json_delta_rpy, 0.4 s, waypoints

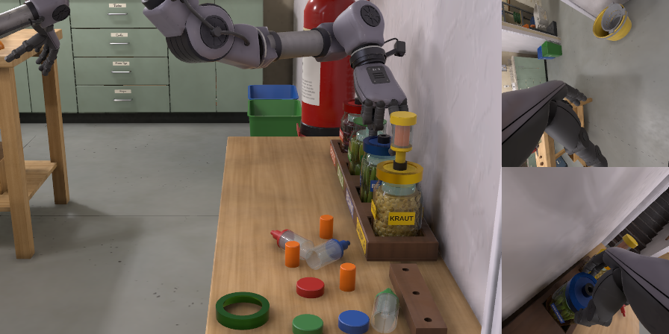R 519 -493 137, 1 0 -100, -44 -90 0, 64, tips 6 8 124, 24 85 125, 5 89 125, -12 43 56, -28 40 51. L 275 436 180, -48 48 -74, -88 -29 39, 96, tips 15 12 123, 26 -105 124, 5 -106 125, -16 -106 122, -40 -102 103. Base. Camera -479 -1228 507, 63 70 -33, 74 -67 0

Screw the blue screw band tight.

{"right": {"position": {"x": -8.4, "y": 3.1, "z": 0.0}, "rotation": {"roll": 0.1, "pitch": 0.6, "yaw": 7.4}, "grip": 0.52, "thumb": {"thumb_x": 20.3, "thumb_y": 26.1, "thumb_z": -2.2}, "index": {"index_x": -2.0, "index_y": -9.6, "index_z": 0.0}, "middle": {"middle_x": -1.0, "middle_y": -15.1, "middle_z": -2.0}, "ring": {"ring_x": 0.1, "ring_y": 0.1, "ring_z": 0.1}, "little": {"little_x": 0.2, "little_y": -0.1, "little_z": -0.1}}, "left": {"position": {"x": -0.7, "y": 0.4, "z": -0.1}}, "base": {"forward": 0.1, "left": 0.3, "turn_left": 0.0}}
